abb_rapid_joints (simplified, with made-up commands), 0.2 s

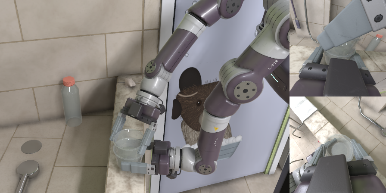R joints -28 50 55 35 89 19 -111, 561 158 1044, 38 57 -72, 83 -55 0, 86. L joints -2 70 68 39 -6 -85 0, 560 151 993, 99 -14 -5, -14 -99 0, 82. Torso joints 938. Camera 541 804 1643, -3 -83 -56, -100 2 3
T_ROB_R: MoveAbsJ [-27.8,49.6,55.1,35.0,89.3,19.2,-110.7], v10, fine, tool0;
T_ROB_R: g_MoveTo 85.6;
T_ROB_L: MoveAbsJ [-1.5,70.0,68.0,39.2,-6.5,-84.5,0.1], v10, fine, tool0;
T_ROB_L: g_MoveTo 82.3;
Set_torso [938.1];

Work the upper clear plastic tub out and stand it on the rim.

T_ROB_R: MoveAbsJ [-27.8,49.7,54.8,35.2,89.1,19.3,-110.5], v10, fine, tool0;
T_ROB_R: g_MoveTo 76.7;
T_ROB_L: MoveAbsJ [-2.0,70.0,68.0,39.2,-5.5,-84.5,0.1], v10, fine, tool0;
T_ROB_L: g_MoveTo 73.6;
